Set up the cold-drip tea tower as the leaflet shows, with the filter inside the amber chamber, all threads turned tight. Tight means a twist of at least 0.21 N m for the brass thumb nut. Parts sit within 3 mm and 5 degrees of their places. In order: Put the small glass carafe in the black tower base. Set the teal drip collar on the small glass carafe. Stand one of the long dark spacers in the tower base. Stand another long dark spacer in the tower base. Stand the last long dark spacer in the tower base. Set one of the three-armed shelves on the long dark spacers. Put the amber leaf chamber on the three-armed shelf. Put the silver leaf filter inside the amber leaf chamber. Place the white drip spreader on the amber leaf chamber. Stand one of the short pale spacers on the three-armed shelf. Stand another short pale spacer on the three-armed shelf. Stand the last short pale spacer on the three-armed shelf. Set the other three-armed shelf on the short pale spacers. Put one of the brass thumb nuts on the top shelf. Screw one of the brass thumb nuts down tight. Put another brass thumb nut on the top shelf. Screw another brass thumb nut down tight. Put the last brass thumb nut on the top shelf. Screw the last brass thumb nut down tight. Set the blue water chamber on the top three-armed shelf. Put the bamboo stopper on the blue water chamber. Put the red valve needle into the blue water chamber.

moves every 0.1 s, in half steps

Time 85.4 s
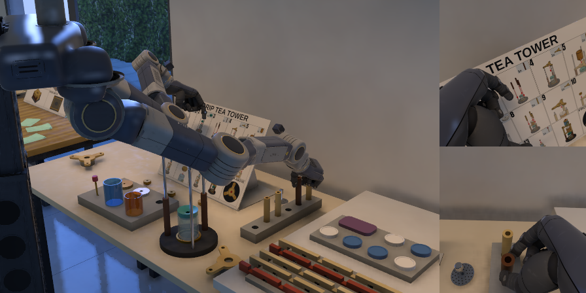C520 R558667618479586546591500542004t515532624i516559626m506544570r490540561l479540555e499608521 L476631675524591465418500443045t515494624i515413626m506457574r490460566l479461560e461616614

Rm500500497r500500497l500500498
R497492498
R497470498m500500497r500501497l500501498
R496442495
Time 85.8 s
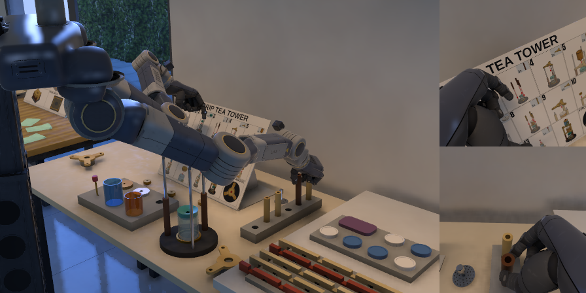C520 R558663618479586546591500542004t515532624i516559626m506544567r490541558l479540553e500607520 L476631675524591465418500443045t515494624i515413626m506457574r490460566l479461560e461616614

R490416490500496500500m500500497r500501498l500501498
R480402483500490500500
R463406473500486500500m500500497r499501499e521478446
R446416462500484500500e516484436
